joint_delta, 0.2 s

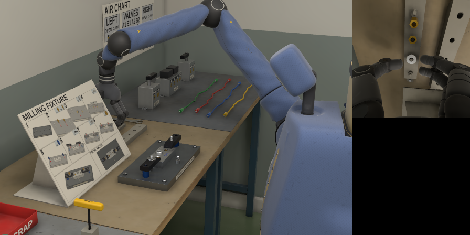R joints 140 21 -131 94 -68 42 -17, 799 -141 45, 4 -1 -100, -99 14 -4, 37, tips 0 -31 159, 15 29 160, -15 29 160. Torso joints 307. Base. Camera 134 1724 766, 19 -92 -33, -98 -21 2

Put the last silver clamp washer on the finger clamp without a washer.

R490504503508505487510501t500500500i500500500m500501500 B500500500
